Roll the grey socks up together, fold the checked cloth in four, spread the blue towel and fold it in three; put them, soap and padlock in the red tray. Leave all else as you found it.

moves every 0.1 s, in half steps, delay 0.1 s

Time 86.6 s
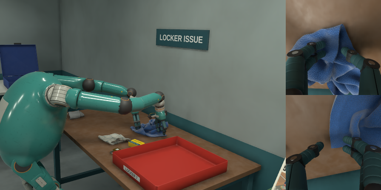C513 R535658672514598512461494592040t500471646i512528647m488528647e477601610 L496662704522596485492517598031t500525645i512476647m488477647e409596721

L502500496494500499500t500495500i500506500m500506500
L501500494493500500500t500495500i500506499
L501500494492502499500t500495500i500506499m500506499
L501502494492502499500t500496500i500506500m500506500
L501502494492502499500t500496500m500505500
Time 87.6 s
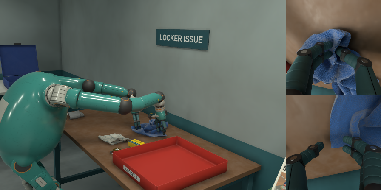C513 R535658672514598513461494592040t500471646i512528647m488528647e477601610 L496663702523592468496534594003t500512645i512491647m488491647e408599722

Lt500495500i500507499m500506499
Lt500495500i500507499m500506500
Lt500499500i500507499m500506500
Lt500486493i500513494m500511495
Lt500473485i500522488m500520489
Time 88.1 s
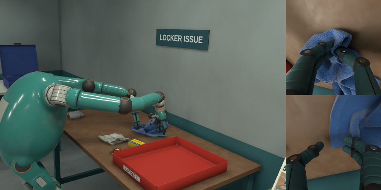C513 R535658672514598513461494592040t500471646i512528647m488528647e477601610 L496662701523592468496534594000t500511647i512494649m488495648e408599723

Lt500465477i500529482m500526483
Lt500467478i500528483
R500506500 Lt500468479m500525485
R500518500
R500526500
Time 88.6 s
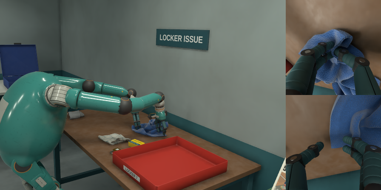C513 R535659672514598513461494592040t500471646i512528647m488528647e477601610 L496662701523592468496534594000t500508645i512495648m488497646e408599723

R500524500
R500520500
R500516500
R502514499
hold
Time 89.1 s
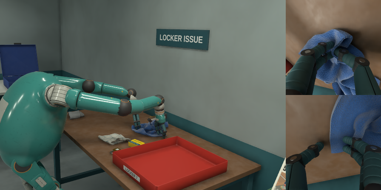C513 R535663672514598513461493592040t500471646i512527646m488528647e477604610 L496662701523592468496534594000t500508645i512495648m488497646e408599723

hold
hold
R500512500
R500510500i500501501
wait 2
Rt500505500i500496501m500494500
R498510501
R498510504t500505500i500495500m500494500
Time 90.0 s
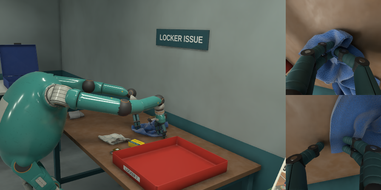C513 R535663672514598513461493592036t500473646i512527647m488525647e477604611 L496662701523592468496534594000t500508645i512495648m488497646e408599723

R498510504t500505500i500495500m500494500
R498510504t500505500i500495500m500494500
R498510504t500505500m500494500
R500510503t500505500i500496501m500494500
R500510503t500505500i500497501m500494500
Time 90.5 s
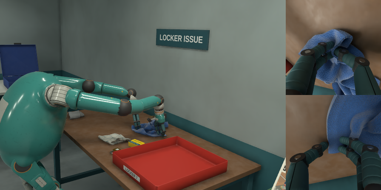C513 R534663674513598513461493592021t500480646i512520646m488516647e476604611 L496662701523592468496534594000t500508645i512495648m488497646e408599723

R498510504t500505500i500497501m500494500
Rt500505500i500497501m500494500
R500510503t500505500i500497501m500494500
R498510504t500506500i500497501m500494500
R498510504t500506500i500497501m500494500
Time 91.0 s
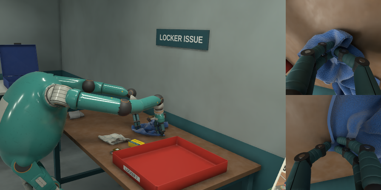C513 R534663675513598513461493592007t500487646i512514646m488508647e476604612 L496662701523592468496534594000t500508645i512495648m488497646e408599723

R498510504t500506499i500497501m500493499
R498510504t500506499i500497501
R498512504t500506499i500497501
Rt500506499i500497501
R500510500t500505499i500502501m500499500
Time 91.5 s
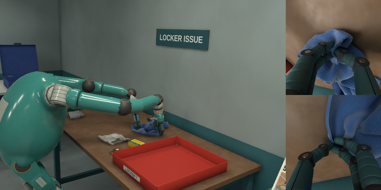C513 R533663677513598513461493592000t500492646i512509645m488502647e476604613 L496662701523592468496534594000t500508645i512495648m488497646e408599723

Rt500514493i500494498m500490495
Rt500525485i500484493m500480489
Rt500532477i500477488m500474484
Rt500530478
Rt500529479i500478489m500478486
Rt500529480
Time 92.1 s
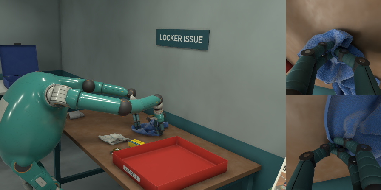C513 R533663677513598513461493592000t500496645i512509645m488497645e476604614 L496662701523592468496534594000t500508645i512495648m488497646e408599723

R500504500499502498500 L501498502502500499500
R496476508502510496500 L498470514508506494500
R492442519508520494500 L495436529517512487500
R489414529513526490500 L489414539522516483500
R489406529514530492500 L486408538523518485500
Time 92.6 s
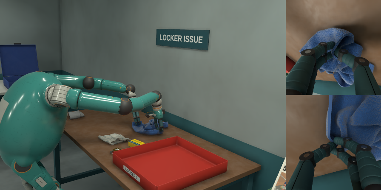C513 R532655680518597515470491595000t500496645i512509645m488496645e477602612 L495653705528593474504526597000t500507645i512496647m488497646e406594731

R489404529515530493500 L489408539526518485500
R491408527517528492500 L491408537526516485500
R493436520511520494500 L491436527517512489500
R496474508 L496474511
hold
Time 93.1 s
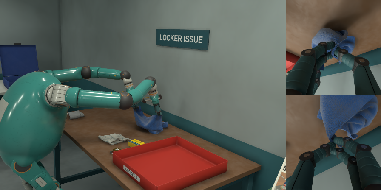C513 R530633686529593521492480598000t500496645i512509645m488496645e478595610 L492632714537592488519505598000t500507645i512496647m488497646e400578744

L502502499500500500500
hold
R500500500502500499500
hold
Rm500481487
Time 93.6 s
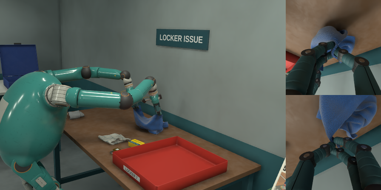C513 R530633686529593522492480598000t500496645i512509645m488496645e478594610 L493632714537592488519505598000t500507645i512496647m488497646e400578744

hold
hold
hold
hold
hold
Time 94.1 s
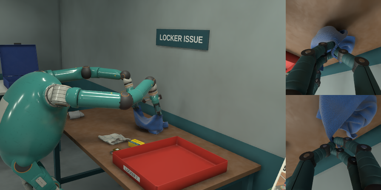C513 R530634686529593522492480598000t500496645i512509645m488495644e478595610 L493632714537592488519505598000t500507645i512496647m488497646e400578744

R493464520508510497500 L496464531511506494500
R487428543515522493500 L492428562521514489500
R483410553520524490500e501464524 L487412575526516488500
R485416552520524490500 L486418574524516489500
R488416550521524491500 L489416571526514488500
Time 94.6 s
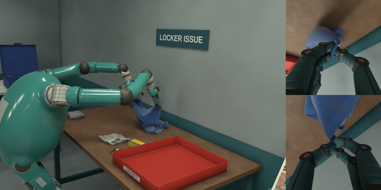C513 R527619695538589527504469595000t500496645i512509644m488495644e478590614 L491617727543590498528489595000t500506645i512496647m488497646e396571749

R488416550522524493500 L489416571527514489500
R486414551522524493500 L488418573528514491500
R485416552524522492500 L489416574528514491500
R486418551525520493500 L488418573527514492500
R488416550525520493500 L489418571527514492500
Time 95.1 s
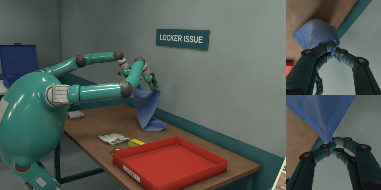C513 R524596709550579536521449583000t500497645i512509644m488495644e476582623 L488595747552584514538463585000t500506645i512497647m488497646e387560755

R486414551525520493500 L490416573530514492500
R485416549525520493500 L489416574530512492500
R485416549526520495500e479460541 L489418571528512494500e473466501
R486416551526518495500e476458541 L489416571528512494500
R486416551529518495500 L489416571529512495500
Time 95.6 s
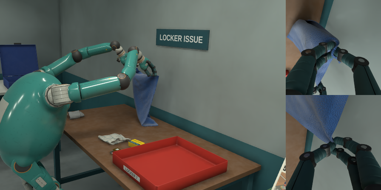C513 R521572723561566543532430563000t500497645i512509644m488495644e472573635 L485572767560575529544440566000t500506644i512497647m488497646e380551758

R486416551529516495500 L489418571529510495500
R488418550529516495500 L490418573532510496500
R486416551529516495500 L489416574532510496500t500471481
R486416551529514495500 L488418573530510497500
R488422547528512497500 L491424567529508498500
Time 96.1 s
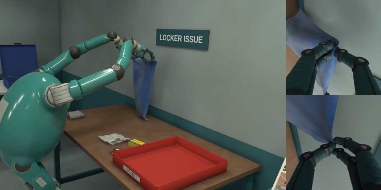C513 R517549737570552549537415537000t500497644i512509645m488495644e463562648 L482549787566563542547423543000t500505644i512497647m488497646e376545756

R494452528519508498500 L494452542519504498500
R499484508 L498484514
hold
L501500502503500500500
R502500496
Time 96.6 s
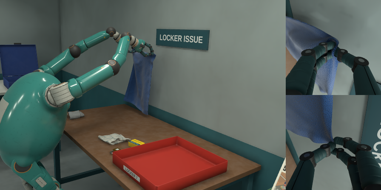C513 R516540743573545551538411525000t500497644i512509645m488495644e456556655 L481540795567557546547418533000t500505644i512497647m488497646e377542754

hold
hold
hold
hold
hold
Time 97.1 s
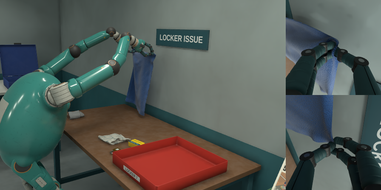C513 R516540743573545551537411525000t500497644i512509645m488495644e456556655 L481540795567557547547418532000t500505644i512497647m488497646e377542754

hold
hold
hold
hold
hold
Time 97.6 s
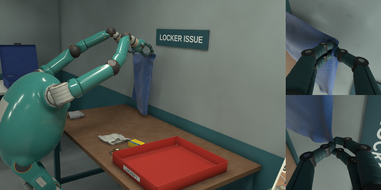C513 R516540743573545551537411525000t500497644i512509645m488495644e456556655 L481540795568557547547418532000t500505644i512497647m488497646e377542754

hold
hold
hold
hold
hold
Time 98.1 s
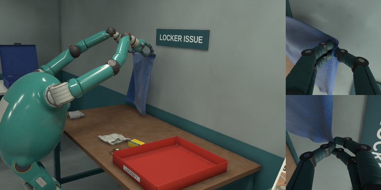C513 R516540743573545551537411525000t500497644i512509645m488495644e456556655 L481540795568557547547418532000t500505644i512497647m488497646e377542754

hold
hold
hold
hold
hold
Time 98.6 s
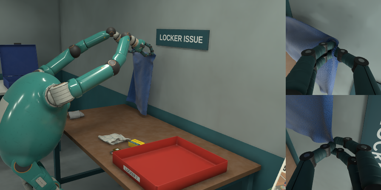C513 R516540743573545551537411525000t500497644i512509645m488495644e456556655 L481540795568557547547418532000t500505644i512497647m488497646e377542754

hold
hold
hold
hold
hold
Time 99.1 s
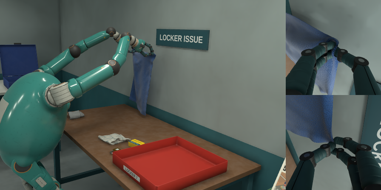C513 R516540743573545551537411525000t500497644i512509645m488495644e456556655 L481540795568557547547418532000t500505644i512497647m488497646e377542754

hold
hold
hold
hold
hold
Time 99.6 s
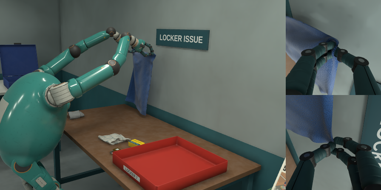C513 R516540743573545551537411525000t500497644i512509645m488495644e456556655 L481540795567557547547418532000t500505644i512497647m488497646e377542754

hold
hold
hold
hold
hold
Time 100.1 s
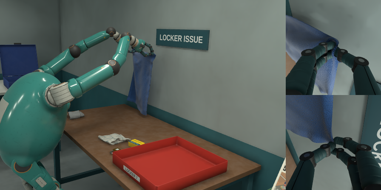C513 R516540743573545551537411525000t500497644i512509645m488495644e456556655 L481540795568557547547418532000t500505644i512497647m488497646e377542754

hold
hold
hold
hold
hold
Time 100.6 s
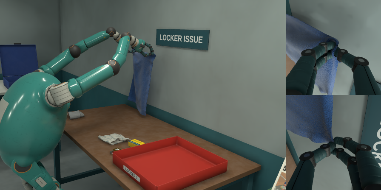C513 R516540743573545551537411525000t500497644i512509645m488495644e456556655 L481540795568557547547418532000t500505644i512497647m488497646e377542754

hold
R498502501 L495502504
R481506522499500498500 L480508523504504505500
R463512546500500497500 L464514545507510510500
R451514561502500496500 L454516558510512513500
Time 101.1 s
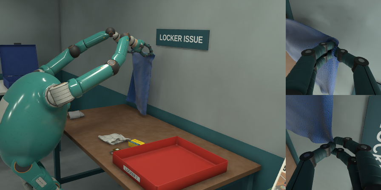C513 R513541746574545551537411525000t500497644i512509645m488495644e455556656 L478541798567558546550418529000t500505644i512497647m488497646e376543755

R454520555500500497500 L456520554508512514500
R470544523492500509500 L468544524511514517500
R486566488484500522500 L484568489513516520500
R497560460484500525500e528514481 L494562462510514520500
R502540443486500521500e539510465 L497540444508512517500
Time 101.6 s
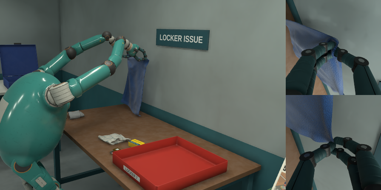C513 R505552752569554548544416531000t500497644i512509645m488495644e449559663 L470553804564564544565425514000t500505644i512497647m488497646e367547765

R502524430488500517500e544510456 L499526433507512515500
R502518428489500516500e543510452 L499520430504512515500
R504520426489500516500 L501520429504510515500
R505514431491500514500 L500514432505510514500
R503506455495500509500 L500506457
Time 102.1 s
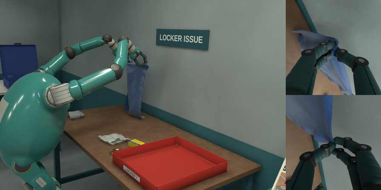C513 R505559734560568541556427539000t500497644i512509645m488495644e461562652 L470559786559569541575434503000t500505644i512497647m488497646e366546765

L499504486
hold
R500500500
hold
hold
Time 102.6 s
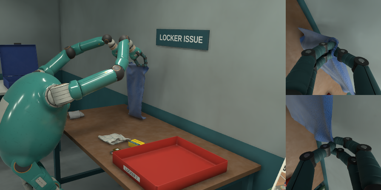C513 R505560731558571540558429540000t500497644i512509645m488495644e463563648 L469560782558570540577436502000t500505644i512497647m488497646e366545764

R502500499
hold
hold
L500500500
hold
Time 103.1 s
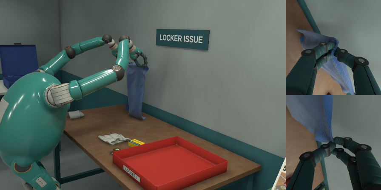C513 R505560730558571540558429540000t500497644i512509645m488495644e463563648 L470560782558570540577436502000t500505644i512497647m488497646e366545764

hold
hold
hold
hold
hold
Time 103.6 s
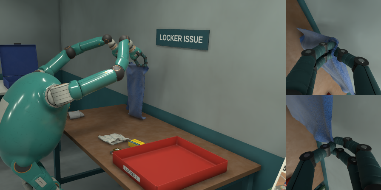C513 R505560730558571540558429540000t500497644i512509645m488495644e463563648 L470560782558570540576436502000t500505644i512497647m488497646e366545764

hold
hold
hold
hold
hold
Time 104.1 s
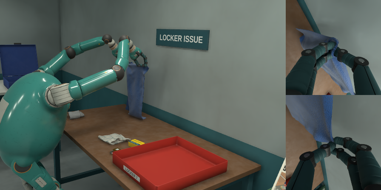C513 R505560730558571540558429540000t500497644i512509645m488495644e463563648 L470560782558570540576436502000t500505644i512497647m488497646e366545764

hold
hold
hold
hold
hold
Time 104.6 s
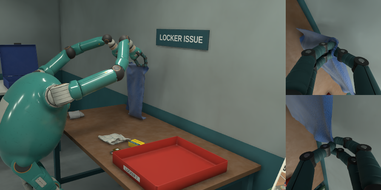C513 R505560730558571540558429540000t500497644i512509645m488495644e463563648 L470560782558570540576436502000t500505644i512497647m488497646e366545764

hold
hold
R462502476496502505500 L463502478502506509500
R425506454495502509500 L425506454502512516500e445484520
R410514445493500510500e521498461 L409512447503514518500e436484521
R411526447491500512500e518484451 L409526447502514519500e440492521
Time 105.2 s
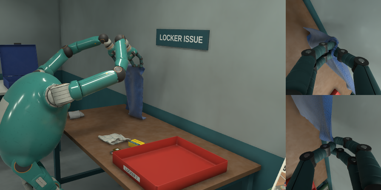C513 R495561724556574538561433542000t500497644i512509645m488495644e465564646 L460561775556574538581441497000t500505644i512497647m488497646e361544766

R419554451490500513500e519482445 L418552452500514523500
R423572456489500516500e516480445 L423568456500514523500
R425586454488500517500e513474445 L423584458497516522500
R425586454488500517500e508474451 L423588458497516522500
R425588454489500519500e509494466 L423590458497514522500
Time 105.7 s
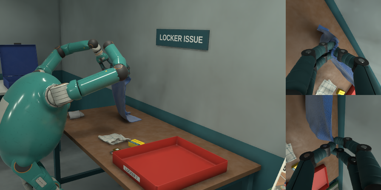C513 R473578712547583531568444547000t500497644i512509645m488495644e470559631 L438578763546583531589456486000t500505644i512497647m488497646e346546773

R426594456489500519500e511516479 L424592457495514524500
R432600457487500520500 L431598462494516528500
R434596460486500521500 L436596466489518531500
R436602463483500523500 L438602469485518537500e496522511
R439604466483500523500 L442604471482518539500
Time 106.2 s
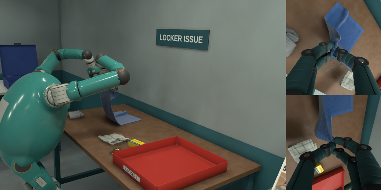C513 R454603700532592521576462552000t500497644i512509645m488495644e473564626 L419603752529594519594476475000t500506644i512497647m488498646e338552777

R440606465484500525500 L447604470478518540500
R442606464484500525500 L447606470476520541500
R440606465483500523500 L445606471476520538500
R440606465483500523500e505560506 L445606471475520537500e523542510
R440596465484500522500 L446598469477520533500e523540510
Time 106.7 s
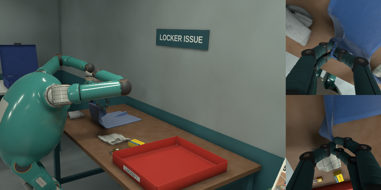C513 R438632691512599507582486556000t500497645i512509645m488495644e475579628 L404632743496600497592503461000t500506644i512497647m488498646e342561780

R441588462487500520500 L444588467478518527500e518540507
R441574459489500516500 L442574464483518518500
R440564458493500513500 L440564461489518511500
R440556461493500510500 L440556461489516509500
R441554459493500510500 L440554461489514509500
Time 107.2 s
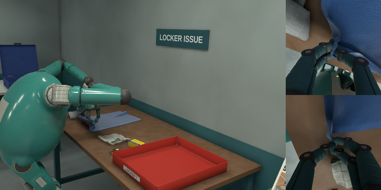C513 R422652681497600498583504556000t500497645i512509645m488495644e475593629 L389652733477596484583511446000t500506644i512497647m488498646e345571782

R442548461 L445548464492514503500
R449542463498500504500t500528481m500482488 L449542466496512501500t500472481i500525485m500523486
R467524477t500518488i500486494m500492493 L466524478t500481488i500515490m500514491
Rt500497497i500501499m500511500 Lt500501497i500496497m500495498
R498502497t500482501i500512502m500523502 Lt500516501i500483499m500482500
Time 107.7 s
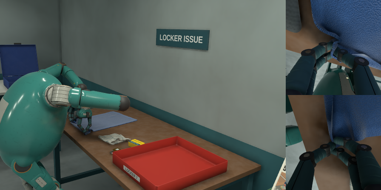C513 R410662673493600495582508556000t500496644i512509645m488497644e473603631 L377661726473595482578510438000t500505644i512497647m488497646e344577784

Rt500480501i500514502m500519502 L497504500498502501500t500519502i500481500m500480501
Rt500483502m500518502 Lt500518502i500482501m500483501
Rt500493501i500505501 Lt500513501i500487501m500493501
Rt500499501m500505501 Li500495501
R501496502 L502498499t500505501i500501500m500501500
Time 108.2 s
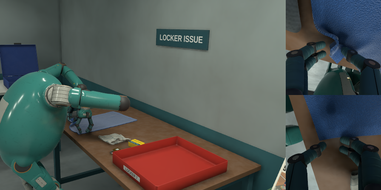C513 R410662673493600495582509556028t500476645i512522647m488521646e473603631 L377662726473594482577510438034t500526645i512475646m488477647e343578784

R502474503t500501500 L504476502t500502501i500504500
R506450505500496500500t500496500i500504500m500504500 L506452505500498500500t500507501i500497500m500495500e488466497
R513446510503476500500t500494500i500506500m500506500 L513446510504490499500t500503500
R519456515503452500500i500505500 L518456514509482498500t500499500
R526470521504428502500 L522468519512472499500
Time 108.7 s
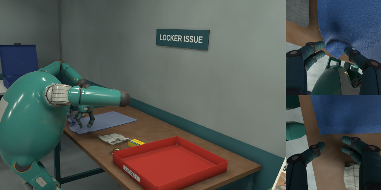C513 R412652675494600495575508566036t500472646i512526647m488526647e474597631 L379653727474595482581511442042t500532646i512473647m488473647e341572783

R528474526507412502500 L527472522514466499500
R531478527506404501500 L530476522514464499500
R532478528507402500500 L531476524513462497500
R532478528506402501500 L529478525512462496500
R531476527506402501500 L528478524514462495500
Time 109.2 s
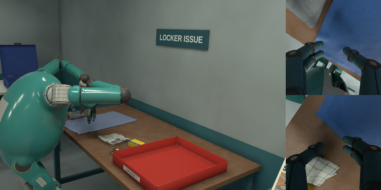C513 R420645682496600496501504600040t500471646i512528647m488528647e474592631 L387645733481597486595515473040t500529646i512472647m488472647e340568782

R531478527506402501500 L530478522512462496500
R531478527506402501500 L530476522512462496500
R532478528504402499500 L530476522512462496500e499480496
R531478527504402499500 L528478524511462494500
R531478527504402499500 L528478524510462493500
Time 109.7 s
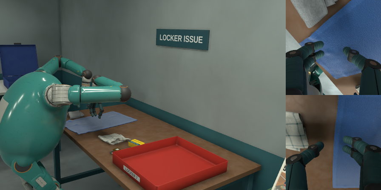C513 R429639689498600498421499562040t500471646i512528647m488528647e474589631 L395639740489599492599512510040t500529646i512472647m488472647e339564781

R531476527504402499500 L531476524510462493500
R529478528503400498500e498484507 L531478524508462494500
R529478528503402498500 L530478522508462494500
R531478527503402498500 L528478524507462492500
R529480525503410498500 L527478522507466492500
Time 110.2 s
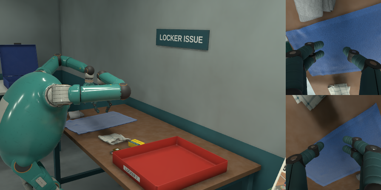C513 R437633697499600500403499476040t500471646i512528647m488528647e474586633 L403633746497600497589504545040t500529646i512472647m488472647e340561780

R519488515502442499500 L518486514504478495500
R506496505 L505496504
R500500500500496500500
hold
hold
